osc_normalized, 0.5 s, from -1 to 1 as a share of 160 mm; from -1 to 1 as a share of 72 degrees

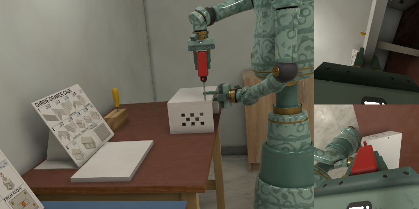R 361 91 1099, 1 0 -100, 100 -7 1, 42. L 362 -52 939, 94 -35 0, 0 0 -100, 17. Base. Camera 298 1729 1297, 17 -96 -21, -98 -15 -11

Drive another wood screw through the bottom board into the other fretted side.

[-0.002, 0.004, -0.034, 0.000, 0.000, 0.000, 0.42, 0.006, 0.000, -0.004, 0.000, 0.000, 0.000, 1.00, 0.000, 0.000, 0.000]
